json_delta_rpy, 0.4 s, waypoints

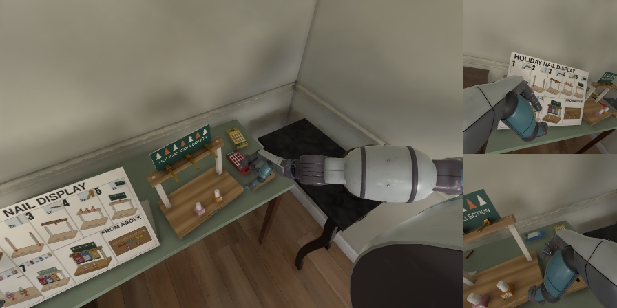R 521 -242 877, 13 72 -68, 97 -22 -5, 48, tips 22 11 153, 22 105 155, 9 54 92. L 343 427 963, 11 -76 -64, -99 -13 -1, 15, tips 22 -33 153, 23 -84 155, 9 -54 93. Base. Camera 139 -30 1511, 60 -25 -76, -38 -92 0

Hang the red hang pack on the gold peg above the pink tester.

{"right": {"position": {"x": 40.4, "y": -27.7, "z": -10.3}, "rotation": {"roll": -1.5, "pitch": -0.6, "yaw": -22.7}, "thumb": {"thumb_x": -0.1, "thumb_y": 0.0, "thumb_z": 0.0}, "index": {"index_x": 0.0, "index_y": 0.2, "index_z": 0.0}, "middle": {"middle_x": 0.0, "middle_y": 0.2, "middle_z": -0.4}}, "left": {"position": {"x": 0.3, "y": 0.2, "z": -0.5}, "rotation": {"roll": 0.0, "pitch": 0.1, "yaw": 0.0}, "thumb": {"thumb_x": -0.8, "thumb_y": 0.1, "thumb_z": 0.0}, "index": {"index_x": -0.5, "index_y": 0.8, "index_z": -0.7}, "middle": {"middle_x": -0.8, "middle_y": -0.1, "middle_z": 0.3}}}
